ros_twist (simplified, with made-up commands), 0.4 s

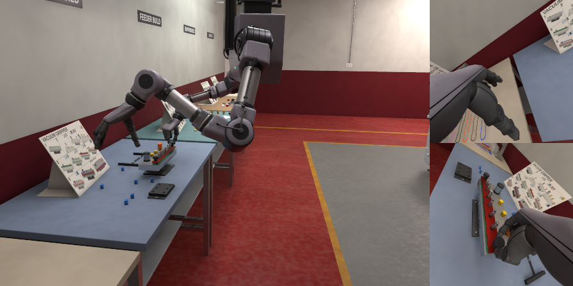R 358 -503 119, -1 0 -100, 76 65 -1, 8, tips 12 30 123, 22 63 125, 5 44 69, -11 40 61, -27 38 56. L 498 375 336, 0 0 -100, -100 0 0, 96, tips 15 12 123, 26 -105 124, 5 -106 125, -16 -106 122, -40 -102 103. Base. Camera 293 1497 615, -9 -97 -24, -100 9 1

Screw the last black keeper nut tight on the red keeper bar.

right_twist: {linear: {x: -0.003, y: -0.002, z: 0.000}, angular: {x: 0.00, y: -0.02, z: -1.44}}
right_gripper: {position: 0.000}
right_thumb: {thumb_x: 0.000, thumb_y: 0.000, thumb_z: 0.000}
right_index: {index_x: -0.001, index_y: -0.003, index_z: -0.001}
right_middle: {middle_x: 0.000, middle_y: 0.000, middle_z: -0.010}
right_ring: {ring_x: 0.000, ring_y: 0.001, ring_z: -0.008}
right_little: {little_x: 0.000, little_y: 0.001, little_z: -0.004}
left_twist: {linear: {x: 0.000, y: 0.000, z: 0.000}, angular: {x: 0.00, y: 0.00, z: 0.00}}
left_gripper: {position: 0.096}
left_thumb: {thumb_x: 0.000, thumb_y: 0.000, thumb_z: 0.000}
left_index: {index_x: 0.000, index_y: 0.000, index_z: 0.000}
left_middle: {middle_x: 0.000, middle_y: 0.000, middle_z: 0.000}
left_ring: {ring_x: 0.000, ring_y: 0.000, ring_z: 0.000}
left_little: {little_x: 0.000, little_y: 0.000, little_z: 0.000}
cmd_vel: {linear: {x: 0.000, y: 0.000}, angular: {z: 0.000}}
